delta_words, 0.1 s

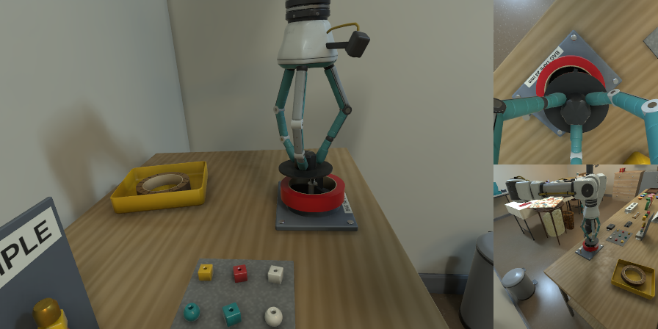R 84 176 450, -1 100 0, -99 -1 -13, 29, tips 0 -20 199, 17 10 199, -20 12 199. Base. Camera 270, -3 37 93, 100 8 0

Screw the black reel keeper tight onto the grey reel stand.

R right 11 down 7 near 1 ccw 2 close 15t500509497i490495497m513491495 B500500500
